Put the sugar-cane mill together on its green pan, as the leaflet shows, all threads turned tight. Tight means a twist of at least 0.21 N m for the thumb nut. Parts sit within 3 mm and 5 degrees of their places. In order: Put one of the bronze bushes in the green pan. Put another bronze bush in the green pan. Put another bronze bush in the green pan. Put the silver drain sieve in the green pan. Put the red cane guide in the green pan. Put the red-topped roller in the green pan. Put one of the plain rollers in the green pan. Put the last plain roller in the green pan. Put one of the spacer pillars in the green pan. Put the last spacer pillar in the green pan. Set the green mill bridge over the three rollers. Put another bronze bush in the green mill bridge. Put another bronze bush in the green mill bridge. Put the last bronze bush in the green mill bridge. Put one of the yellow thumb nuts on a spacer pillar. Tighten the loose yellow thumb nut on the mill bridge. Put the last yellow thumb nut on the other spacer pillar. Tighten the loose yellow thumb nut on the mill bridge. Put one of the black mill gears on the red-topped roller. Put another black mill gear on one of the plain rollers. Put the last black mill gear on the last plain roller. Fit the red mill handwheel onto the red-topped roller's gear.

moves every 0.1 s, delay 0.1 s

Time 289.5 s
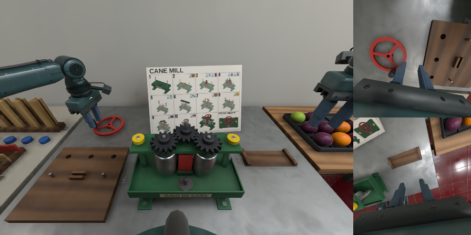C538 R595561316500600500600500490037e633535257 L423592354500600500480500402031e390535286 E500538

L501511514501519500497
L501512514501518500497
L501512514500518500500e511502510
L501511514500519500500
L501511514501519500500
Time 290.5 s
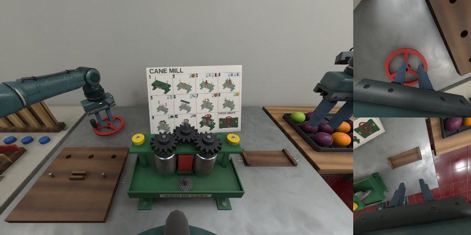C538 R595561316500600500600500490037e633535257 L424603367500600500426500432028e400541296 E500538

L500502503500503500500
hold
hold
L500500500500500500500
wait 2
L504506501500493500500
L507513503500486500500
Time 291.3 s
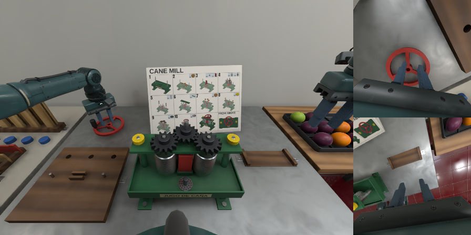C538 R595561316500600500600500490037e633535257 L424604369500600500424500435028e402542297 E500538

L508516504500483500500
L507515504500485500500
L504514502500491500500
L502512501
L501509500
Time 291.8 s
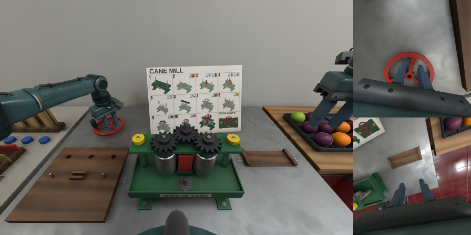C538 R595561316500600500600500490037e633535257 L427612370500600500441500419028e405545299 E500538

L500504500
hold
hold
L500500500500499500472
hold
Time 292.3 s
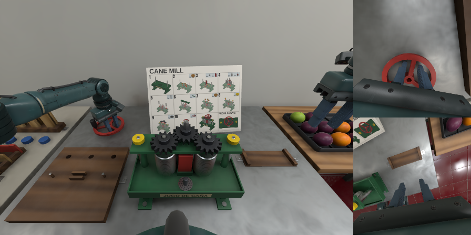C538 R595561316500600500600500490037e633535257 L428614370500600500442500419024e405546299 E500538

hold
hold
hold
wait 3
L502491498500498500500e498492500
L505482496500494500500e497485498
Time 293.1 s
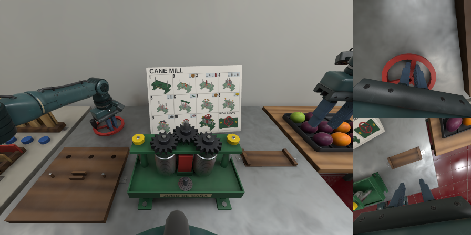C538 R595561316500600500600500490037e633535257 L428614370500600500443500418012e405545299 E500538

L510476492501489500500e493484496
L515477488500484501500
L516477487500481500500
L517478487500481500500
L516478486500481500500
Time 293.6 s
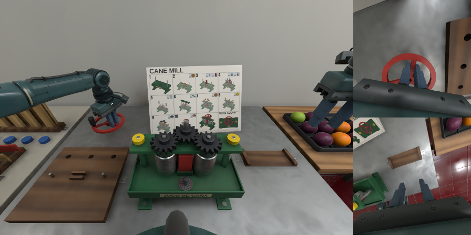C538 R595561316500600500600500490037e633535257 L434603365500600501463501407012e402539297 E500538

L517478487500481500500
L517478487499481500500
L517478487499482500500
L517479486500482500500
L516478486500481500500e501485498
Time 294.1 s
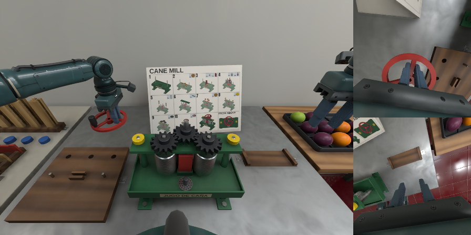C538 R595561316500600500600500490037e633535257 L444590357500600500501500400012e400532295 E500538

L516478486499481500500
L517478487499481500500
L517479487500481500500
L517478487500481500500
L517478486500481500500
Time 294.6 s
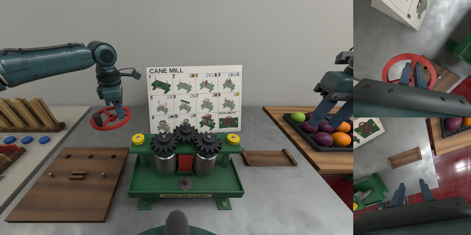C538 R595561316500600500600500490037e633535257 L452579350500600500536500407012e401525294 E500538

L517478486500482500500
L516479486499482500500e507486500
L516479487499481500500e508484499
Re500497499 L517478487500481500500e508484499
L517478486500481500500e508486499
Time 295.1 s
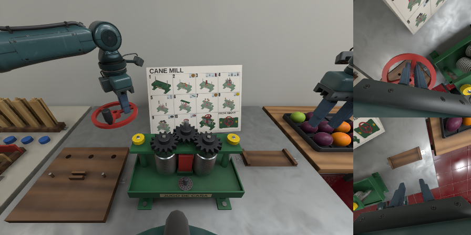C538 R595561316500600500600500490037e633534257 L461567343500600500567500425012e405517293 E500538

L516479486499481500500e508486499
L516481487499481500500e509486499
L517483487500481500500
L517487486500482500500
L516488487499482500500
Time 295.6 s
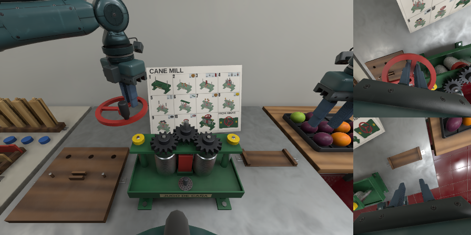C538 R595561316500600500600500490037e633534257 L471558335500600501589500454012e409511292 E500538

L516488487499481500500
L517489487500481500500
L517490486500481500500
L517491486499481500500e510487497
L516493486499481500500e510487496
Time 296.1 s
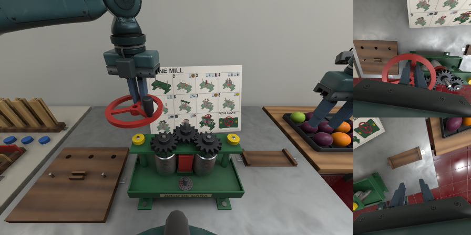C538 R595561316500600500600500490037e633534257 L480552328500600501599500488012e414505292 E500538

L516495487500482500500e510489497
L516496487500482500500e510490497
L517498486499481500500e511490498
L517499486500481499500e511490497
L517500487500481499500
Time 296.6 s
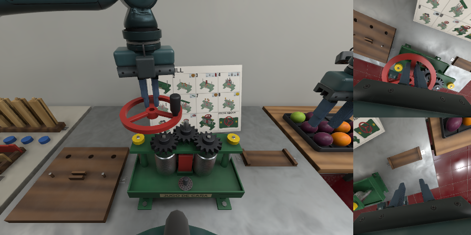C538 R595561316500600500600500490037e633534257 L488550321499600500598501520012e419500290 E500538

L516500487499482500500
L512500490499486500500
L509500493500490500500
L505499495500494499500
L503499497500497499500
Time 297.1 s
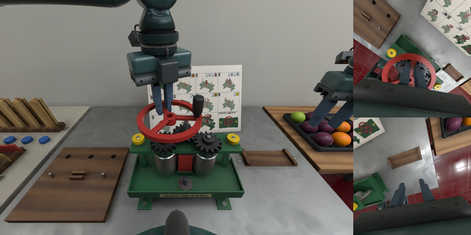C538 R595561316500600500600500490037e633534257 L495550315500600500588500547012e424496289 E500538

hold
hold
hold
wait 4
L508502505
L515504510
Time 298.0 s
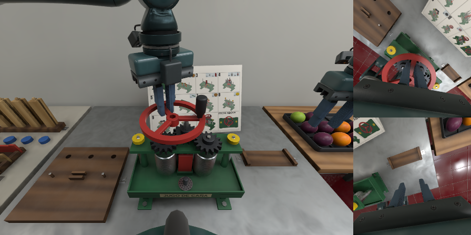C538 R595561316500600500600500490037e633534257 L496550315500600501587500549012e426496290 E500538

L519505512
L517504511500501500500
L510505507
L504505503
L501505500
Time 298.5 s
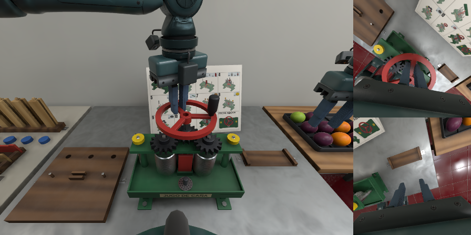C538 R595561316500600500600500490037e632534257 L503553320500600500587500549012e433497293 E500538

L500505499e500498499
hold
hold
hold
L500505500
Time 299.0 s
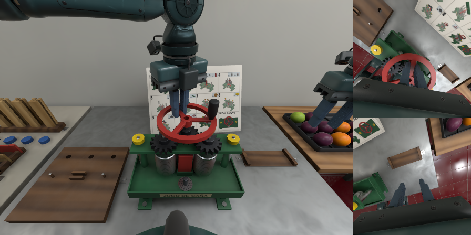C538 R595561316500600500600500490037e633534257 L504555320500600500587500548012e433497293 E500538

L500510500
L500510501
L499506501
L500503500
hold
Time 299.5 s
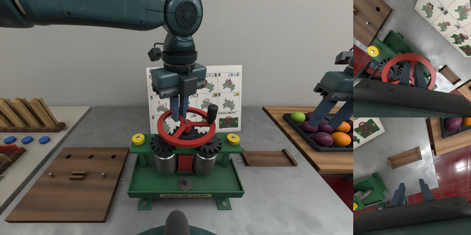C538 R595561316500600501600500490037e633534257 L504559320500600500587500549012e433499294 E500538

hold
L500502500500500500510
hold
hold
hold
hold
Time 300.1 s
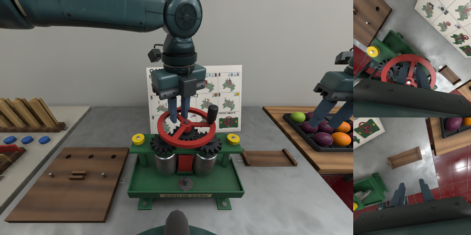C538 R595561316500600500600500490037e633534257 L504560320500600500587500549022e433499294 E500538

hold
L500493500
L499485500
L496481499
L490482499500502500508
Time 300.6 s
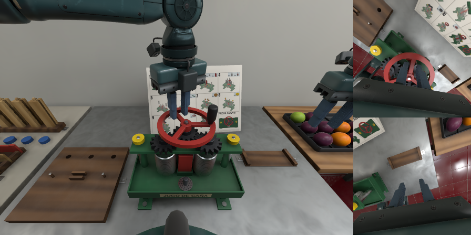C538 R595561316500600500600500490037e633534257 L503555320500600500587500549022e433498294 E500538

L474489499500505500500
L458498498500507500510e462502490
L450503498500508500500e456505487
L450503498500509501508e456509486
L450504497500509501500e458512485
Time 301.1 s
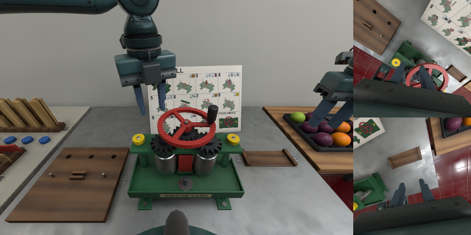C538 R595561316500600501600500490037e633534257 L485552319501600501592499539041e418498289 E500538

L450506497500508501508e459514483
L450507497499508500500e461516481
L451507498499508500507
L451507498500509501500
L451507497500509501508
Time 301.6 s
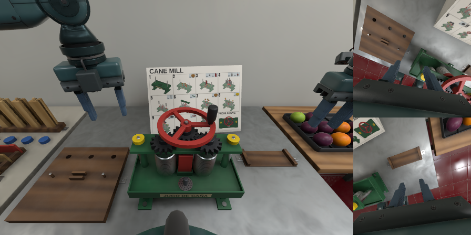C538 R595561316500600500600500490037e633534257 L455556317500600500598500521060e392509277 E500538

L451507497500508500500
L451508498500508500507e473520473
L451508498500508501500
L453506497500508501504
L462505498500507501500
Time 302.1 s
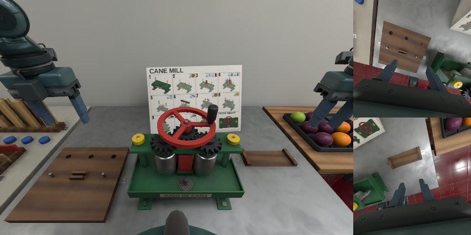C538 R595561316500600500600500490037e633534257 L428560316500600500600500506080e377521262 E500538

L474504499500505500500
L485503499
L492501500500501501500
L497500500
hold
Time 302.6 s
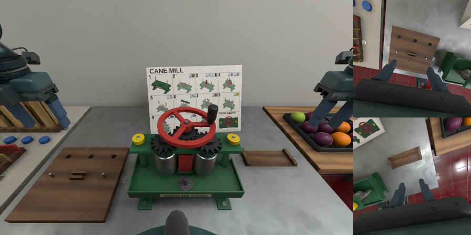C538 R595561316500600501600500490037e633534257 L420561316500600500600500501080e374525258 E500538

L500500500
hold
hold
hold
hold
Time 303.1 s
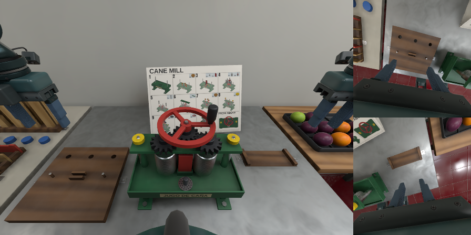C538 R595561316500600500600500490037e633534257 L420561316500600500600500501080e374525258 E500538

hold
hold
hold
hold
hold
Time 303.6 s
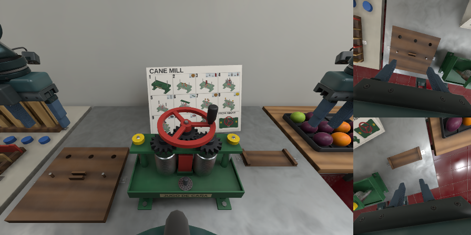C538 R595561316500600500600500490037e633534257 L420561316500600500600500501080e374525258 E500538

done
